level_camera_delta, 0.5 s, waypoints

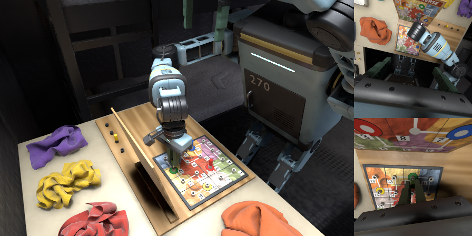R -8 565 510, 0 100 0, -74 0 68, 12. L 62 159 558, 0 100 0, -54 0 84, 110. Base. Camera 637, 0 61 79, 100 -1 0

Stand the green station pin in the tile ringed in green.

R501516501500500500495 L500500500 B500500500
